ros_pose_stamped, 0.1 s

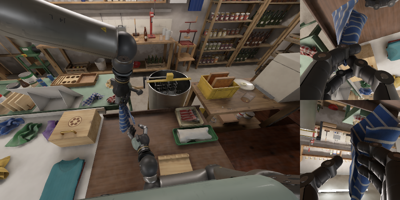R 437 40 221, 93 22 -29, -30 92 -25, 23, tips 0 -21 145, 23 20 147, 0 20 147, -23 20 146. L 506 102 388, 10 23 -97, -91 42 1, 0, tips 0 3 143, 23 7 143, 0 -11 150, -23 5 143. Base. Camera 134 -9 779, 68 -8 -73, -11 -99 0
right_pose: {position: {x: 0.4374, y: 0.0396, z: 0.2205}, orientation: {x: -0.200, y: 0.779, z: -0.009, w: 0.594}}
right_gripper: {position: 0.0232}
right_thumb: {thumb_x: 0.0000, thumb_y: -0.0212, thumb_z: 0.1448}
right_index: {index_x: 0.0230, index_y: 0.0202, index_z: 0.1465}
right_middle: {middle_x: 0.0000, middle_y: 0.0197, middle_z: 0.1466}
right_ring: {ring_x: -0.0230, ring_y: 0.0199, ring_z: 0.1464}
left_pose: {position: {x: 0.5062, y: 0.1017, z: 0.3883}, orientation: {x: -0.532, y: 0.838, z: 0.069, w: 0.103}}
left_gripper: {position: 0.0000}
left_thumb: {thumb_x: 0.0000, thumb_y: 0.0032, thumb_z: 0.1435}
left_index: {index_x: 0.0230, index_y: 0.0073, index_z: 0.1426}
left_middle: {middle_x: 0.0000, middle_y: -0.0113, middle_z: 0.1498}
left_ring: {ring_x: -0.0230, ring_y: 0.0054, ring_z: 0.1430}
base: {forward: 0.0000, left: 0.0000, turn_left: 0.000}

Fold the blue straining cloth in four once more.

right_pose: {position: {x: 0.4376, y: 0.0396, z: 0.2204}, orientation: {x: -0.200, y: 0.779, z: -0.009, w: 0.595}}
right_thumb: {thumb_x: 0.0000, thumb_y: -0.0214, thumb_z: 0.1448}
right_index: {index_x: 0.0230, index_y: 0.0210, index_z: 0.1466}
right_middle: {middle_x: 0.0000, middle_y: 0.0194, middle_z: 0.1466}
right_ring: {ring_x: -0.0230, ring_y: 0.0202, ring_z: 0.1465}
left_pose: {position: {x: 0.5060, y: 0.1015, z: 0.3883}, orientation: {x: -0.532, y: 0.838, z: 0.070, w: 0.103}}
left_thumb: {thumb_x: 0.0000, thumb_y: -0.0088, thumb_z: 0.1373}
left_index: {index_x: 0.0230, index_y: 0.0074, index_z: 0.1426}
left_middle: {middle_x: 0.0000, middle_y: 0.0062, middle_z: 0.1425}
left_ring: {ring_x: -0.0230, ring_y: 0.0056, ring_z: 0.1425}
base: {forward: 0.0002, left: -0.0001, turn_left: 0.000}
